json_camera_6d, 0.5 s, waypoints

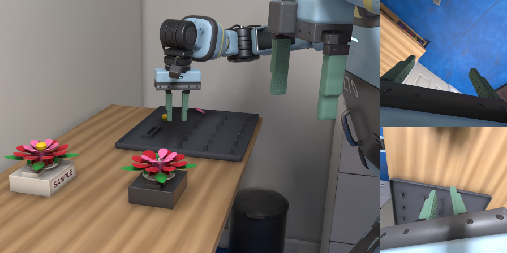R -34 -27 1203, -3 95 31, -98 3 -18, 27. L 136 -38 577, -3 95 30, 27 30 -91, 110. Base. Camera 470, 2 -95 -31
{"right": {"position": [-0.034, -0.027, 1.203], "rotation": [0.178, 0.313, -0.933, -0.984, 0.029, -0.178], "gripper": 0.027}, "left": {"position": [0.136, -0.038, 0.577], "rotation": [0.961, -0.060, 0.270, 0.275, 0.300, -0.913], "gripper": 0.110}, "base": [0.000, 0.000, 0.000]}

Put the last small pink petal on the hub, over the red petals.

{"right": {"position": [-0.017, -0.052, 1.331], "rotation": [0.517, 0.269, -0.813, -0.856, 0.137, -0.499], "gripper": 0.027}, "left": {"position": [0.136, -0.038, 0.578], "rotation": [0.961, -0.060, 0.270, 0.275, 0.299, -0.914], "gripper": 0.110}, "base": [0.000, 0.000, 0.000]}
